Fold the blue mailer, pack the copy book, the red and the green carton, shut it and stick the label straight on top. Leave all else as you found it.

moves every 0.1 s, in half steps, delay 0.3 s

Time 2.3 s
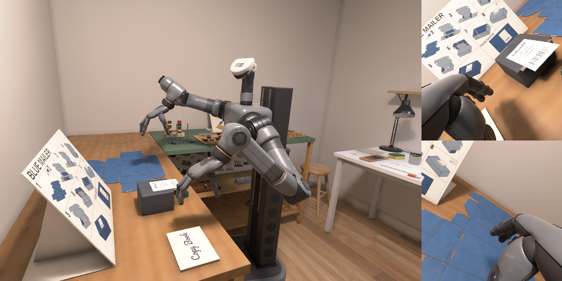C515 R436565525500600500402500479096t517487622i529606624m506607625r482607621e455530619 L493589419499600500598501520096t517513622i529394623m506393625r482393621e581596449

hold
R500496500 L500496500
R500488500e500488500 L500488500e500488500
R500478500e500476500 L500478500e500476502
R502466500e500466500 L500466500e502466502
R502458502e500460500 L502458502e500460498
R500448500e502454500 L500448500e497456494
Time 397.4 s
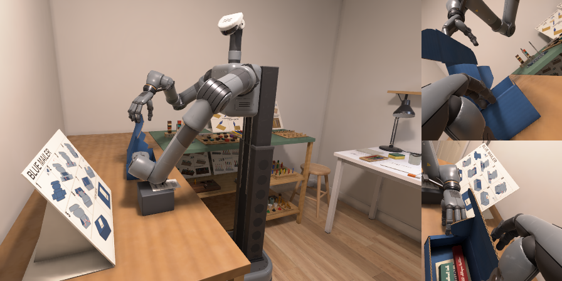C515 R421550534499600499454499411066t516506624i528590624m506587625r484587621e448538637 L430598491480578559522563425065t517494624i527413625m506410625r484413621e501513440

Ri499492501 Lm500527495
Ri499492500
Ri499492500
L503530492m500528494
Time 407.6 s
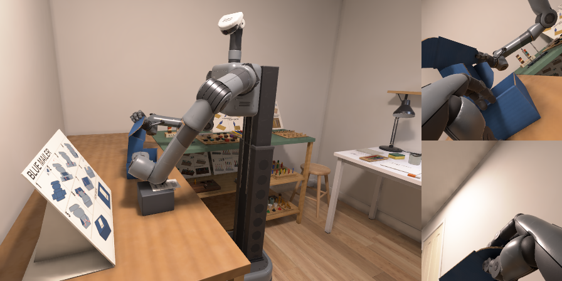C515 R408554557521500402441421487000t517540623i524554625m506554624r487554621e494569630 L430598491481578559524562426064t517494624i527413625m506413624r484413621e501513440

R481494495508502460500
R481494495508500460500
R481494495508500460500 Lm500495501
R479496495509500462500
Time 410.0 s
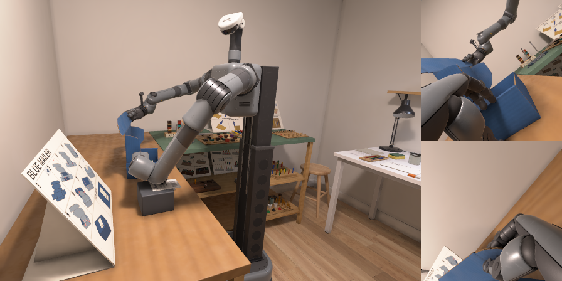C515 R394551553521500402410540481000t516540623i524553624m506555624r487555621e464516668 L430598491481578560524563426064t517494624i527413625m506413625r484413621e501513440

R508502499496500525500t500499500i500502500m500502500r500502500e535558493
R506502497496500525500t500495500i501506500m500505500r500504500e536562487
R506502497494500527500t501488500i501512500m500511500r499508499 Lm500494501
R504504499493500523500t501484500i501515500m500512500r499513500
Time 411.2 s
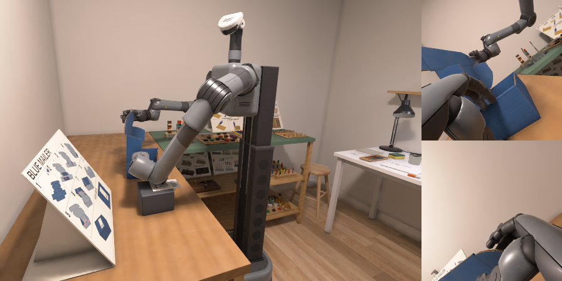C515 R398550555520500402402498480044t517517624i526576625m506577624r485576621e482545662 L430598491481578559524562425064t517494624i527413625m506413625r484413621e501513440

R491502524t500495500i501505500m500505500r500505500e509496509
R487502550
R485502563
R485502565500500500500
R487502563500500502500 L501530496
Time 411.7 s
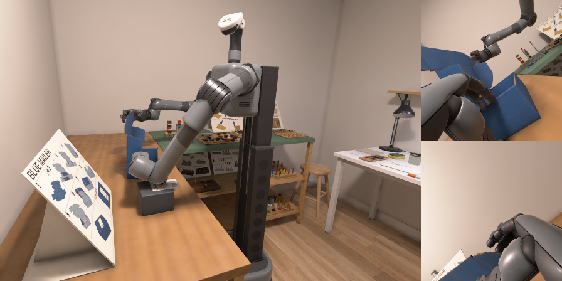C515 R398550558520500402402498480050t517514624i527580625m506580624r484580621e482545663 L430598491481578559524562426064t517494624i527413625m506413624r484413621e501513440

R488498554504500501500
R499468510525498502500e489440538
R511434464547496505500e457372565
R518428441555496506500e436330560
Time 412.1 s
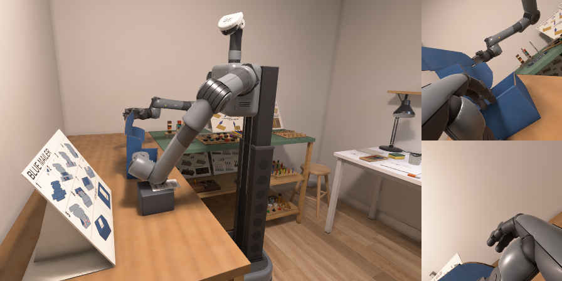C515 R396550573519501402402497481054t517512624i527581625m506582624r484582621e489546664 L430598491481578559524562425064t517494624i527413625m506413624r484413621e501513440

R521436436551498505500e436324536 Lm500495501
R523442436547498505500e446368506
R530446431553496506500e450436487
R533454424559498505500e430488466
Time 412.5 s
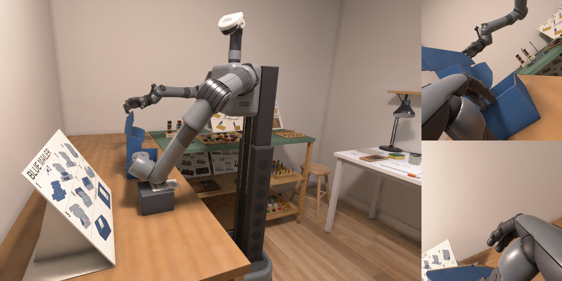C515 R399538567521533408403501477054t517512624i527581625m506582624r484582621e481523675 L430598492481578559524562425064t517494624i527413625m506413624r484413621e501513440

R539468422562500507500
R547490418562498507500
R557522419562498507500
R562552424560498507500
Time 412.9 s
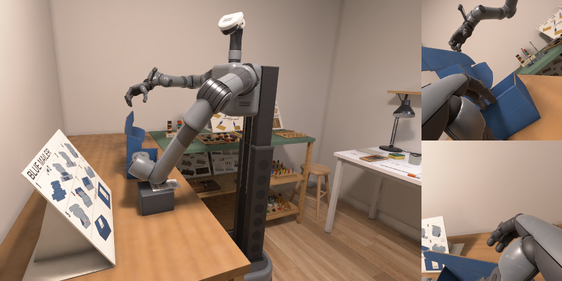C515 R407529553521568430403506477054t517512624i527581625m506582624r484582621e468506673 L430598491481578559524562425064t517494624i527413625m506413624r484413621e501513440

R555580437553496506500
R545602451545496504500
R533616463535498503500 Lm500495501
R520624471529498504500e482542434
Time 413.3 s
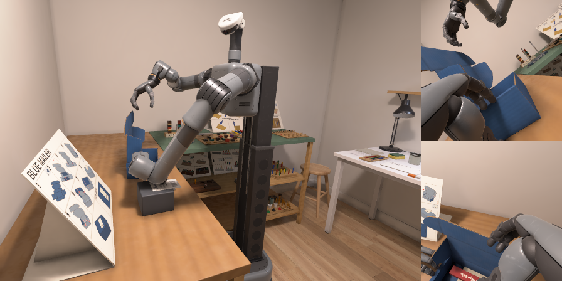C515 R421536538517592466403510479054t517512624i527581625m506582624r484582621e446510653 L430598491481578559524562425064t517494624i527413625m506413624r484413621e501513440

R504626475523498503500e490536447
R491628477520500501500
R471628478518500501500
R461610479514498502500
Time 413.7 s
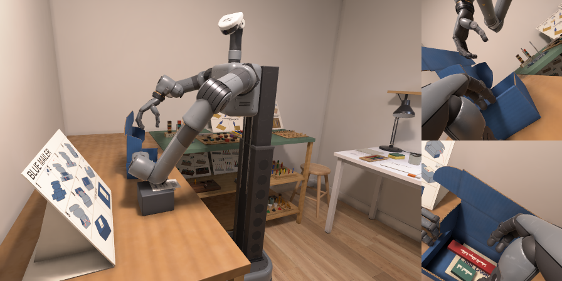C515 R428561532515598491403513480054t517512624i527581625m506582624r484582621e437518634 L430598491481578559524562425064t517494624i527413625m506413624r484413621e501513440

R472566488508498501500
hold
hold
L502528498
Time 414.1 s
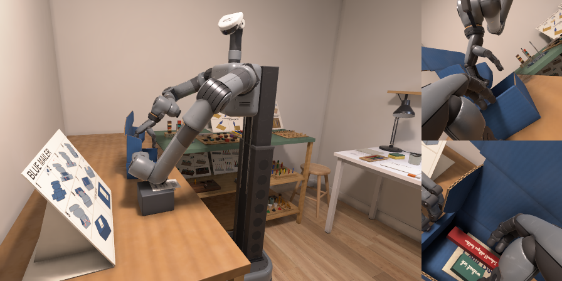C515 R423585528513599503403514481054t517512624i527581625m506582624r484582621e437527624 L430598491481578559523562425064t517494624i527413625m506413624r484413621e501513440

hold
hold
R496526499
R496552499500500498500e506514499
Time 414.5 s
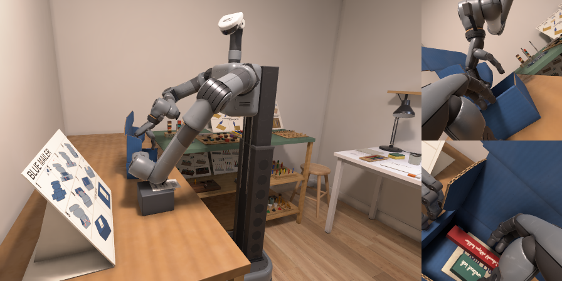C515 R422586528513599503403514481054t517512624i527581625m506582624r484582621e437527623 L430598491481578559524562425064t517494624i527413625m506413625r484413621e501513440

R496562501e508516499
R496554501e508516499
R498544498
R498530498
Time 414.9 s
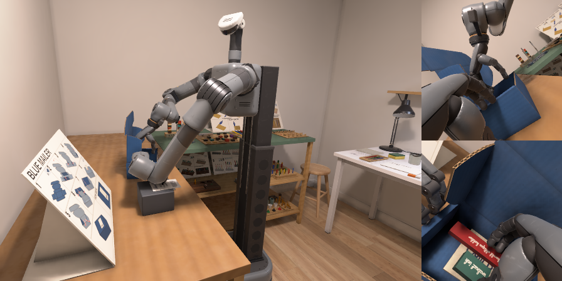C515 R422592528514599503403514481054t517512624i527581625m506582624r484582621e438529623 L430598491481578559524562425064t517494624i527413625m506413625r484413621e501513440

R496516499
hold
hold
hold
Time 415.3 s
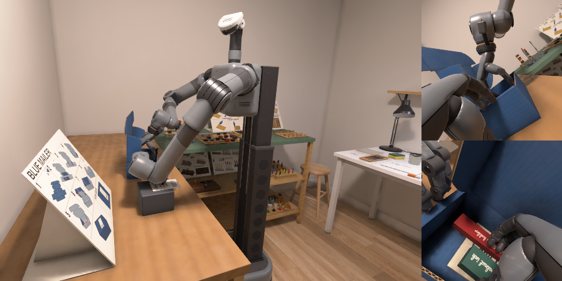C515 R423600529514599503403514481054t517512624i527581625m506582624r484582621e439532622 L430598491481578559524562425064t517494624i527413625m506413625r484413621e501513440

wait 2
R495504497 Lm500494502
R495506497
R498508498 Lm500494501
R498508498
R496508499
R496510499
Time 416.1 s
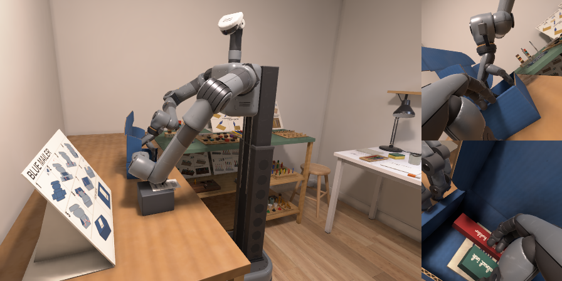C515 R422601529514599503403514481054t517512624i527581625m506582624r484582621e440533622 L430598491481578559524562425064t517494624i527413625m506413625r484413621e501513440

Ri500501500
hold
Ri500502500
hold
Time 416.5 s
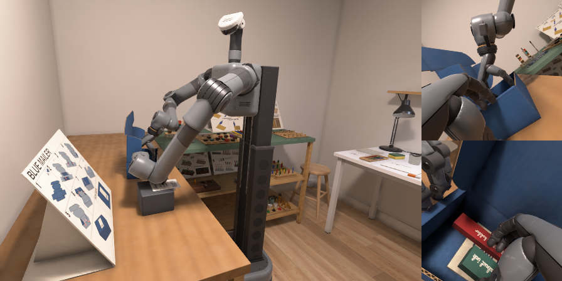C515 R422601528513599502403513481054t517511624i527581624m506582624r484582621e440533622 L430598491481578559524562425064t517494624i527413625m506413625r484413621e501513440

Lm500494500
Ri500503500
Ri500503501
R498508498
R499508496m500500501
R499508494i500503500
R499508492i500503500
Ri500503500
Ri500503500m500500499
hold
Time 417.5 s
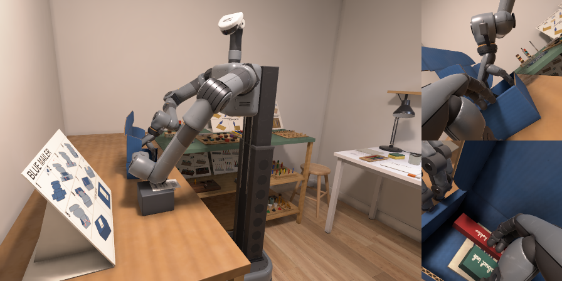C515 R422601528513599502403513481054t517511623i527581625m506582625r484582621e440533622 L430598491481578559524562425064t517494624i527413625m506413625r484413621e501513440

hold
R497508496
R497508494
R499508492
R499508492
R499508492
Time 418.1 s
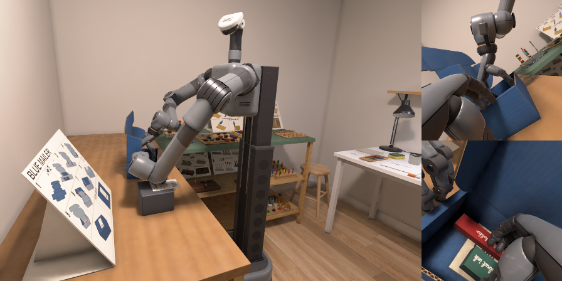C515 R422601528513599503403513481054t517511623i527582625m506582624r484582621e440533621 L430598491481578559524562425064t517494624i527413625m506413625r484413621e501513440

hold
hold
Ri500501500
hold
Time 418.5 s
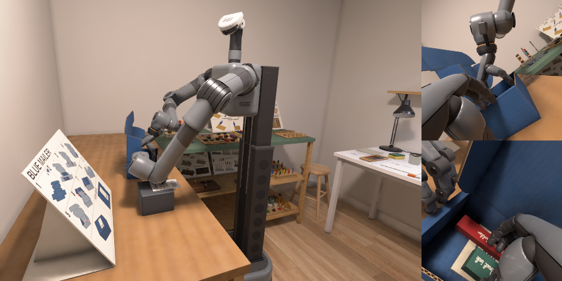C515 R423601527513599503403513481055t517511623i527583625m506582624r484582621e440533620 L430598491481578559524562425064t517494624i527413625m506413625r484413621e501513440

R498500498t500505500i500496500m500496501r500495500 Lm500495500
R500494498i500495500
R502492502t500505500m500495500r500495500
R509494507t500504500i500495500m500496500r500497500
R509498507t500506500
Rt500501500i500498500
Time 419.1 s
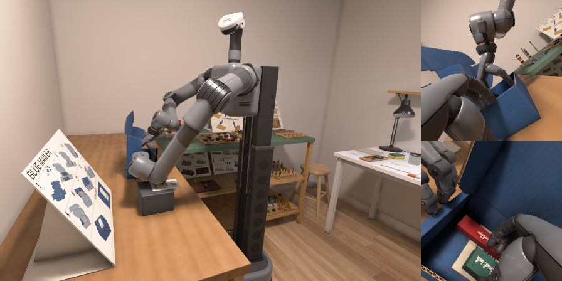C515 R423600527514599503403514481047t517515624i526579625m506578625r485578621e440533620 L430598491481578559524562425064t517494624i527413625m506412624r484413621e501513440

Rt500506499i500496499m500498499
R496502499t500499500i500499500m500499500
Rm500501500
R496506499498500500500m500501500
R496514499i500501500 Lm500496501
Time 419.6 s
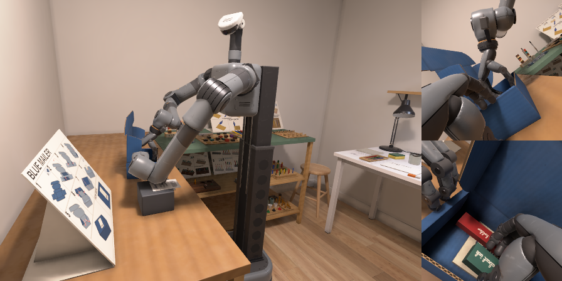C515 R425599528514599503403514481037t517521623i526574624m506575624r485575621e440533622 L430598491481578559524562425064t517494624i527413625m506412624r484413621e501513440

R496518499
R498518498
R496518499502498500500
R492514497
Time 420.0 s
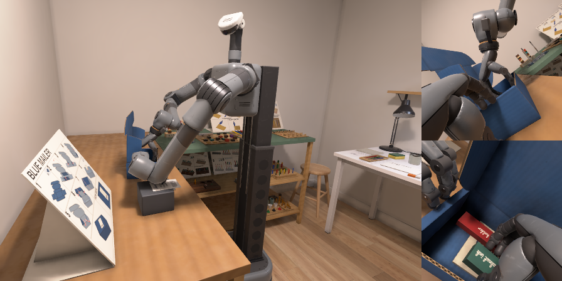C515 R425600528514599502403514481040t517519624i526575625m506575624r485575621e440534622 L430598491481578559524562425064t517494624i527413625m506413624r484413621e501513440

R489508496500500500500
R489506494
R487506492m500502501
R485506492m500503502
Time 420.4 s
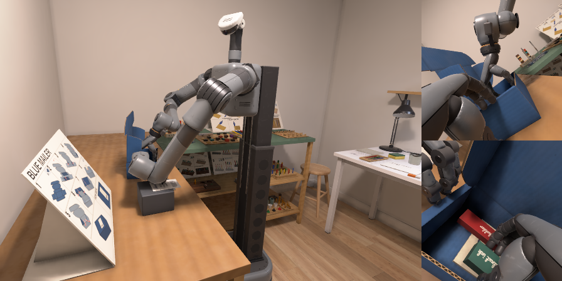C515 R424603528513599503403513480039t517519624i526575624m506573624r485575621e441534622 L430598491481578559524562425064t517494624i527413625m506413625r484413621e501513440

R485506492m500504502
R483506492
R485506494m500505502
R489506496m500506502
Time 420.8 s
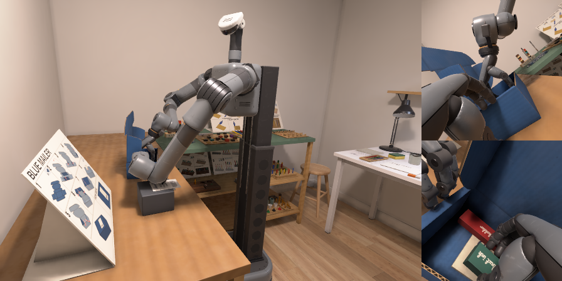C515 R423603527513599502403513480039t517518624i526574624m506572624r485575621e441535621 L430598491481578559524562425064t517494624i527414625m506413625r484413621e501513440

hold
Rm500507501
hold
R496500499m500507501 L501520496
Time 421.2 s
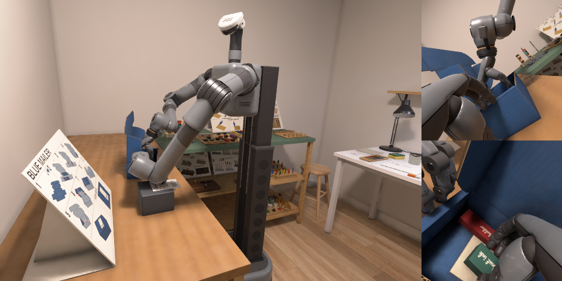C515 R421603526513599502403513480039t517518624i526575624m506573624r485575621e440534620 L430598491481578559524562425064t517494624i527414625m506413625r484413621e501513440

R498488498 L501504496m500496501
R498470498m500504501e491482505 L499488494i497530495
R500450500m500500501e487474506 L496474486i498525495m500501500
R504454499m500497499 L495470491i501494502m500503499
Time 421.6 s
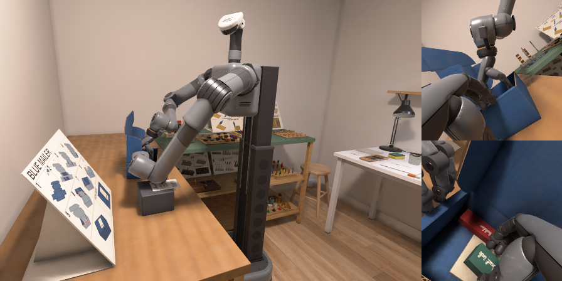C515 R421602526513599502403513480042t517518624i526575624m506578625r485575621e440534620 L430597491481579559524562425062t517494624i527416625m506413625r484413621e502513440

R504476499m500496499 L497480494i502477505m500503499
Rm500497499 Li502474504
Li502482501m500501500
R498502500m500499500
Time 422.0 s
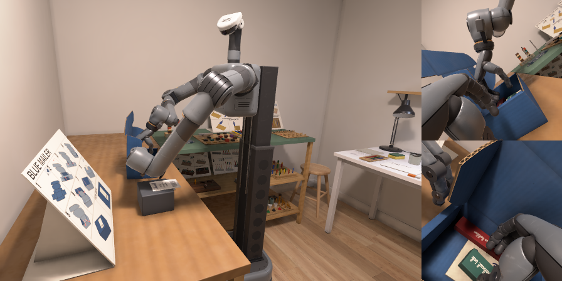C515 R421594526513599502403514480042t517518624i526575624m506578625r485575621e438531621 L429592489482581556524559423053t517493624i525436623m506412625r484413621e503508438

hold
hold
R505498503
hold
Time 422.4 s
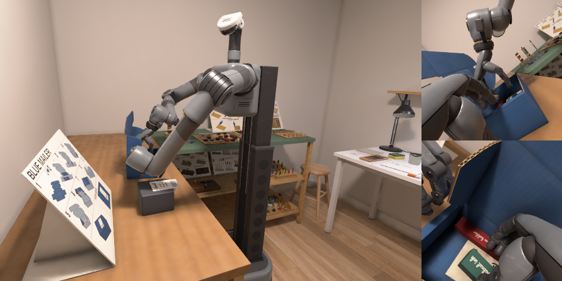C515 R421593526514599502403514480041t517518624i526575624m506576625r485575621e438530621 L429592489482581556524558423063t517493624i527414625m506413625r484413621e503507438

R502500502
hold
hold
R510480513499500504500t500505500i500496500m500495500r500494500 L487482494502498500500t500496500i500504500m500505500r500505500
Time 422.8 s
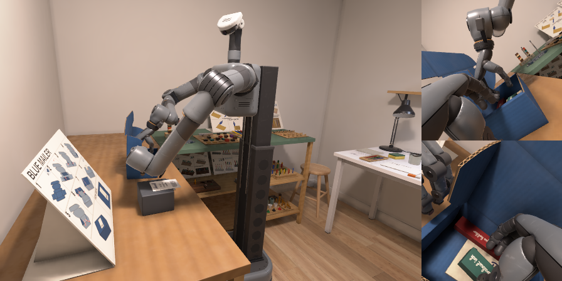C515 R422593527513599502403514480041t517518624i526575624m506575625r485575621e438530622 L429592489482581556524558423064t517493624i527413625m506413625r484413621e503507438

R522462529499500508500 L471462492502496500500
R536470551498500516500t500505500i500496500m500494500r500494500 L458456506500492500500i500505500m500505500r500505500
R544490568497500521500t500504500i500496500m500494500r500495500 L459466524500490500500t500497500i500505500m500505500r500505500
R548500578495500523500t500504500i500496500e527496571 L473480522502492500500t500497500i500505500m500505500r500505500
R545502574495500523500t500504500i500496500e528494565 Lt500497500i500505500m500505500r500505500
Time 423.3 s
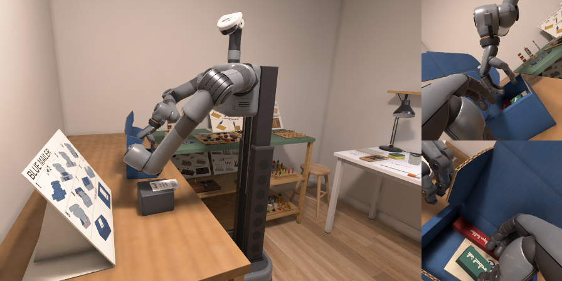C515 R424589529510599502403511480034t517522624i526572624m506572625r485571621e439529625 L426588488481581556526559424058t517491624i527416625m506416625r484416621e503506438

R529502544498500514500t501506498i500497499m500498499 Lt500497500i500505500m500505500r500505500
R512502514t500501500i500499500m500500499 Lt500496500i500505500m500505500r500505500
Rt500504499i500498500m500499499 Lt500496500i499505500m500505500r500505500
R500502500500500500500t501509498i500495499m500497499 Lt500496500i499506500m500505500r500505500
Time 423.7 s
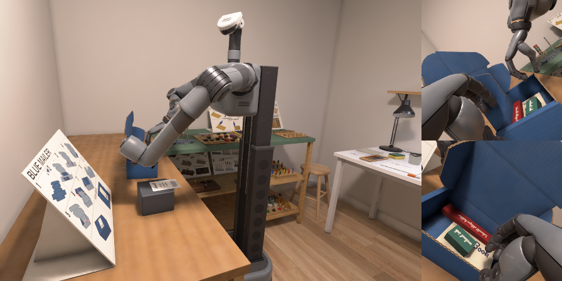C515 R433587545494600498402494480025t517526624i525568624m506566625r486566621e444528639 L420583492479581555530559425049t517488624i526422625m506422625r485422621e501504439

Rt501514496i499492498m500496499 Lt500495500i499506500m500505500r500505500
Rt500496501i500501501m500501501 Lt500495500i499506500m500505500r500505500
R500500500 Lt500495500i499506500m500505500r500505500
Lt500494500i499506500m500505500r500505500
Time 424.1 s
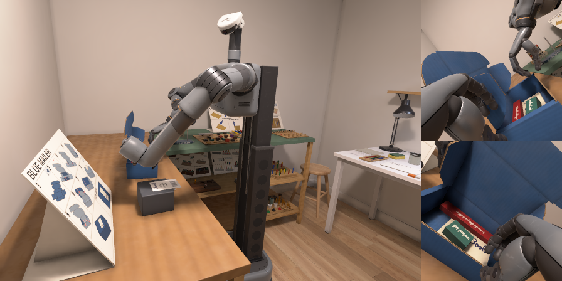C515 R434588546492600498402492480017t517531622i525565624m506565624r486566621e445529641 L420584491479580556530560425038t517483624i526428625m506428625r485428621e502504438

Ri500502500 Lt500494500i499506500m500505500r500505500
Rm500501500 Lt500494500i499506500m500505500r500505500
R500500500 Lt500494500i499506500m500505500r500505500
Lt500494500i499506500m500505500r500505500
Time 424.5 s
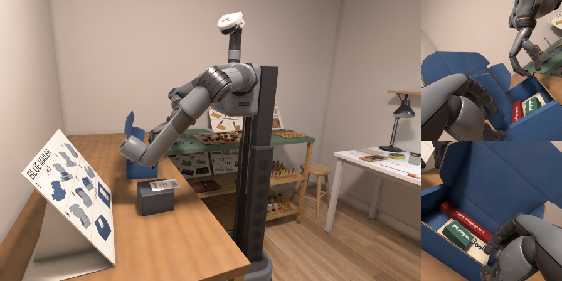C515 R434588546492600498402491480020t517529623i525565625m506565625r486566621e445529641 L420583491479580556530560425026t517478624i525436625m506434625r486434621e502504438

Lt500494500i499507500m500506500r500505500
Lt500494500m500506500r500505500
Lt500494499i500504499m500506499r500505500
R500510500 Lt500494499r500505500
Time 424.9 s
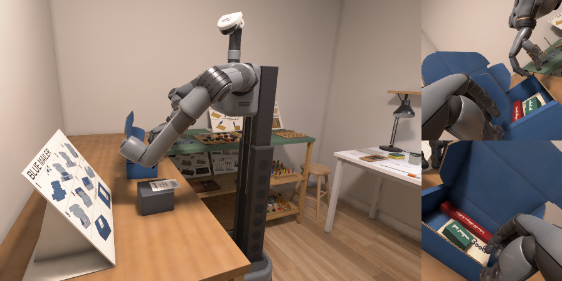C515 R434588546492600498402491480022t517528623i525566625m506566625r486566621e445529641 L420584491479580556530560425012t517470624i524443625m506441625r486440621e502504438

R500528500500498500500 Lt500494500m500503500
R500542500
R500544498 Lt500495500
R500542498 Lt500493497i500505498m500502499
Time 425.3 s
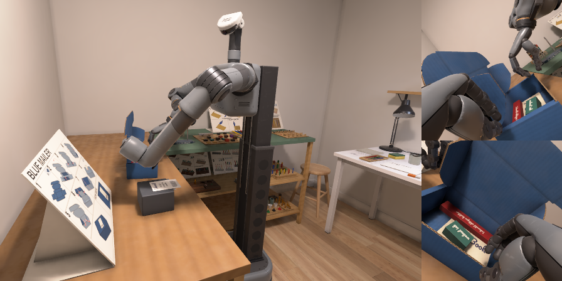C515 R434588546492600498402491480022t517528623i525566625m506566625r486566621e445529641 L420584491479580556530560425000t517463623i524449625m506447624r487446621e502504438

R500542500e503512492 Lt501486495i499509497m500504498
R500542500 Lt501491497i499506498m500503499
R500540500 Lt501497499i500503499m500501500
R500530500 Lt501498499
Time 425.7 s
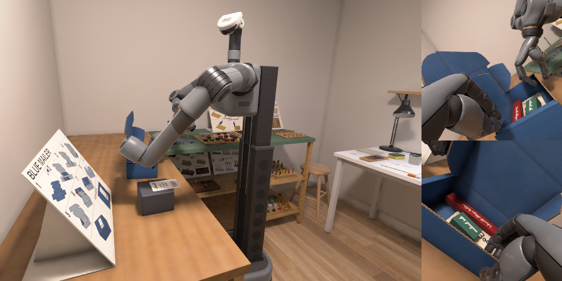C515 R434597546492600498402492479022t517528623i525566625m506566625r486566621e446533640 L420584491479580555530559425000t517459624i524448625m506449625r487448621e502504438

R500514502
hold
hold
hold
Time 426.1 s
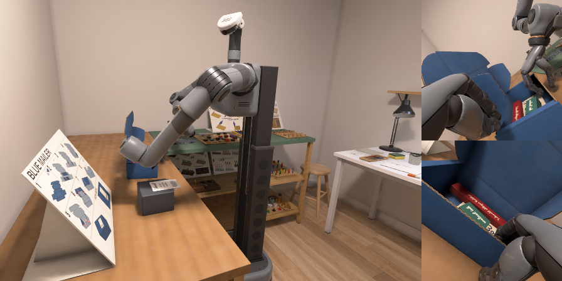C515 R434606546492600498402492480022t517528623i525566625m506566625r486566621e447535638 L420584491479580556530560425000t517459623i524448625m506450625r487448621e502504438

hold
Li500502499
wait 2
Rt500505500i500495500m500495500r501494500
hold
Ri500495500m500495500r501494500
Rt500504500i500495500m500495500r501494500
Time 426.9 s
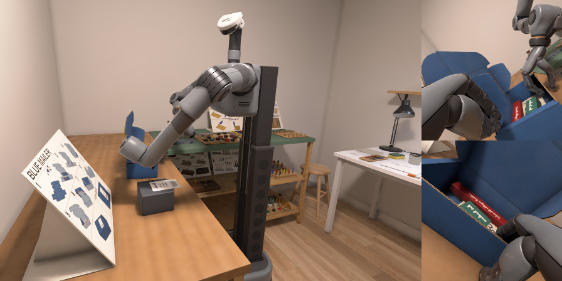C515 R434606546492600498402491480022t517528623i525566625m506566625r486566621e448536639 L420584491479580556530560425000t517460623i524448624m506450625r487448621e502504438

Rt500504500i500495500m500495500r501494500
Ri500495500m500495500r501494499
Rt500504500i499495500m500495500r500499499
Rt500504500i499495500m500495500
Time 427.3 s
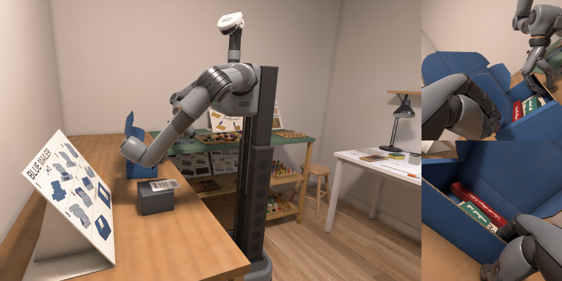C515 R434606546492600498402491480010t517533623i525559625m506559625r486558622e448536639 L420584491479580556530560425000t517460623i524448624m506450625r487448621e502504438

Rt500504500i500495500m500495500
Rt499500500i500498499m500499499
R502500502t501510496i499493497m500497498r500499500
Rt502521491i499488494m500494496r500498499
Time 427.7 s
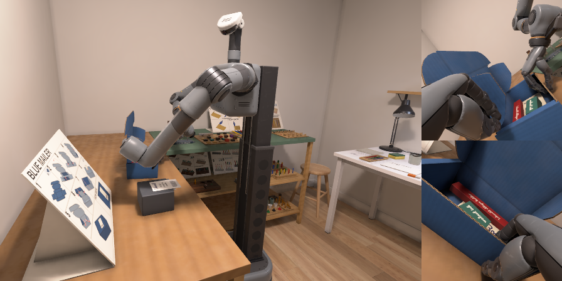C515 R434606546492600498403491479001t517537624i524554625m506554625r487556621e448536639 L420584491479580556530560425000t517460623i524448624m506450625r487448621e502504438

Rt504528487i499484493m500492496r500497499
Rt504526488r500497499
Ri499484493m500491496
hold
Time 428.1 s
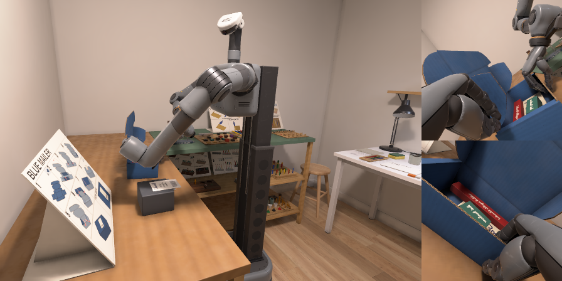C515 R434606546492600498402492480000t517539623i524553625m506554625r487555620e448536639 L420584491479580556530560425000t517460623i524448624m506450625r487448621e502504438

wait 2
R484498498500490502500
R471496498500482502500
R476496501500486500500
L498500500
hold
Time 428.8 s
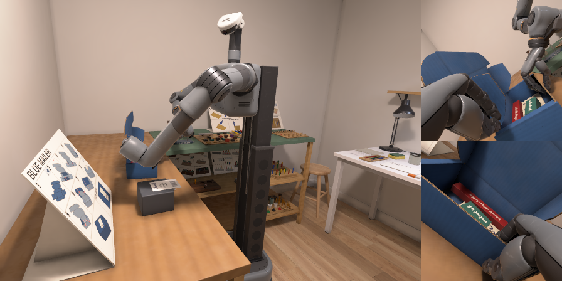C515 R432606546491600498404491475000t517539623i524553625m506553625r487554620e447535639 L420584491479580556530560425000t517460623i524448624m506450625r487448621e502504438

hold
hold
hold
R500504500t504521491i499486494m500493496
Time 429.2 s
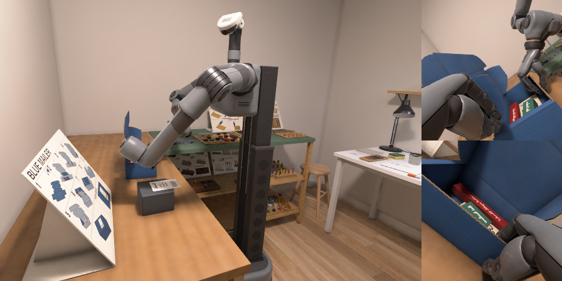C515 R430606546491600497405491471000t517540623i524553625m506553625r487554620e447532641 L420584491479580556530560425000t517460623i524448624m506450625r487448621e502504439

R500508500t503518493i499488495m500494497
R500512500t503516494i499489495m500495497r500499500
R500516500t503515495i499490496
R500520500t502514495i499491496m500496498
R500526500t502513495
